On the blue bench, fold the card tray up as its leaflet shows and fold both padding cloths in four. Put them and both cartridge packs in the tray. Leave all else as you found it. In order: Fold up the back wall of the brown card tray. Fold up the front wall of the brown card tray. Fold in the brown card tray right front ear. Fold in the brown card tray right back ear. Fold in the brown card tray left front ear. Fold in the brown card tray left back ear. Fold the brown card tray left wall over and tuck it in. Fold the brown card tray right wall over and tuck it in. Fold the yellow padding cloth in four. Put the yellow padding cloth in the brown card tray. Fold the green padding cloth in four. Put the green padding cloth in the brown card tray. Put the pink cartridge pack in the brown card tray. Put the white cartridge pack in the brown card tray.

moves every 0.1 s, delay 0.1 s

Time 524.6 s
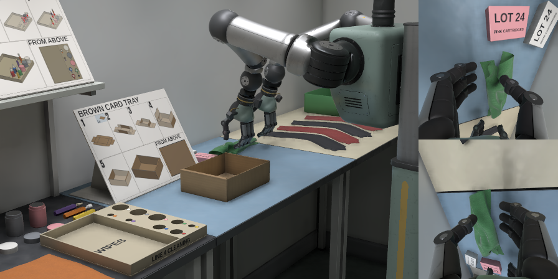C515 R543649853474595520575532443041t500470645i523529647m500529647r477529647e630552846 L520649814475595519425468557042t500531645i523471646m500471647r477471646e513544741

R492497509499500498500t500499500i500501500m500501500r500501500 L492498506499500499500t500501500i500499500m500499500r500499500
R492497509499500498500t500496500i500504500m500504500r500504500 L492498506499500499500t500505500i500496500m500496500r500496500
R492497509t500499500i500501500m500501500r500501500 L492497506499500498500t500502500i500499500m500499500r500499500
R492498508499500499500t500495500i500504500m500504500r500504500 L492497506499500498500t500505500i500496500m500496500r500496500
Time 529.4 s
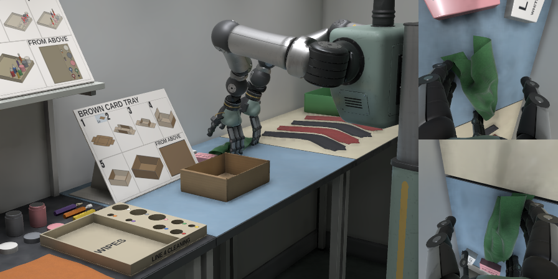C515 R527656861467594508587534464125t500428645i523570647m500571647r477570647e620559842 L511655830480594528434466567125t500572645i523429647m500429647r477429647e514552745

R512500491500501501500 L510501491
R512500492 L510501491
R512500491499501500500 L510501491
R511501491499502500500 L509501491
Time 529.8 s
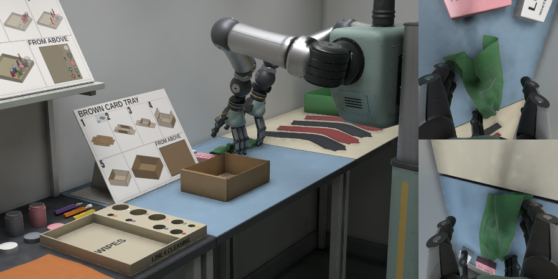C515 R532656858466594509586534463125t500428645i523569647m500571647r477570647e625558844 L515655827480594528434466567125t500572645i523431647m500429647r477429647e514550744

R511501491i500502500 L509501491i500497500
R512500492i500502499 L510501491i500497499
R512501492500501501500i500503499 L510501491i500496499
R511501492i500503499e507498503 L510501492
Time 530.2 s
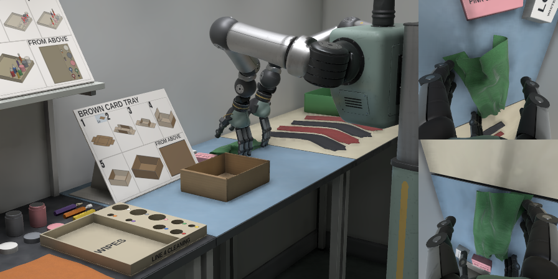C515 R537656854467594509586534462125t500428645i523569647m500571647r477570647e629558846 L519655823480594528434466567125t500572645i523431647m500429647r477429647e513549743

R511501491500501500500 L510501492
R511501491 L510501491i500497499
R512501491500501500500i500503499 L509501491
R512501492i500503499 L509501491i500497499
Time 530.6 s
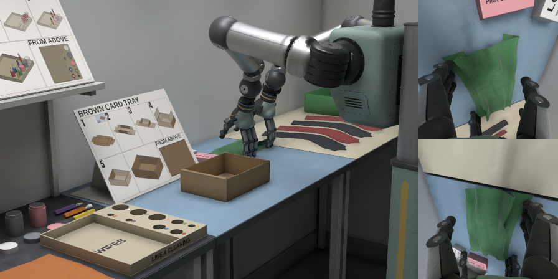C515 R541656851467594509585534460125t500428645i523570647m500571647r477570647e632556848 L523655820480594528434466567125t500572645i523430647m500429647r477429647e513549742

R511501492500501501500 L510501491
R511501491500502501500i500503499 L510501492i500497499
R512501491 L510501492
R511501492 L509501492
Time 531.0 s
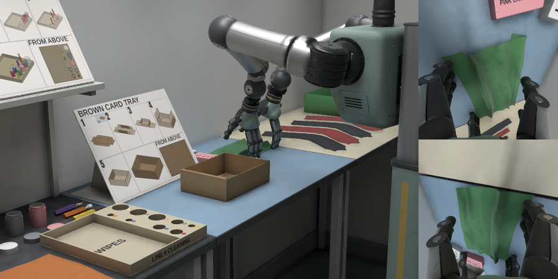C515 R546656848467594510585534459125t500428645i523571646m500571647r477570647e636556849 L527655817480594528434466567125t500572645i523429647m500429647r477429647e512548741

R507501495 L506501494i500498499
hold
hold
hold
R504501495500501501500 L504500494
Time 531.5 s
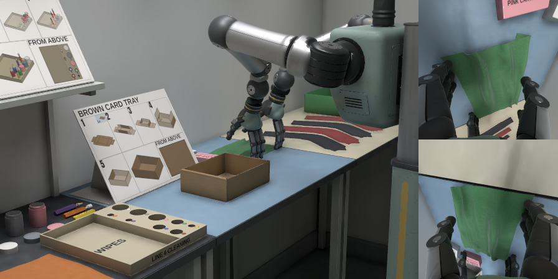C515 R548656846467594510584534458125t500428645i523571646m500571647r477570647e638555850 L529655816480594528434466567125t500572645i523428646m500429647r477429647e512548741

R508501490 L508500490
R510501488500501501500 L509500488i500499500
R510501489 L508500488
R510501490500501500500 L508500489i500499500e500498499
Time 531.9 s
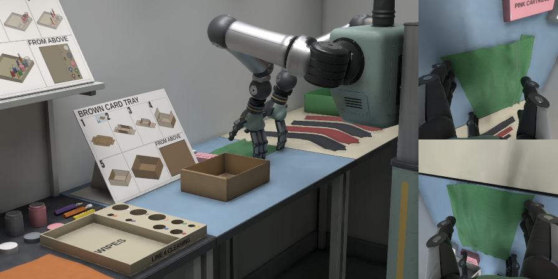C515 R551656843467594510584534457125t500428645i523571646m500571647r477570647e640555850 L531655813480594528434466567125t500572645i523428646m500429647r477429647e511548740

R510501490500502500500i500501500 L508501489i500501500e500497499
R509501489 L508501489
R509501488500501501500 L508500489
R510501489 L509500488
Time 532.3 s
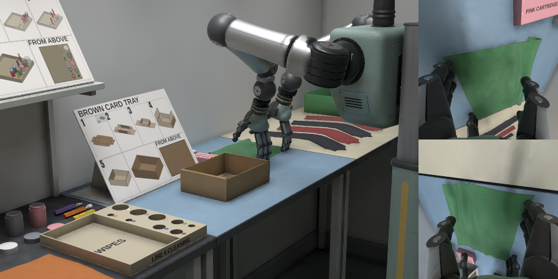C515 R555656839468594511583534456125t500428645i523571646m500571647r477570647e642555851 L534655808480594528434466567125t500572645i523431647m500429647r477429647e511546739

R510501489500501501500 L509500489i500498500
R510501489500501501500 L508500489
R509501489500502501500 L508500489i500497500
R509501489e501499500 L508501489i500498499
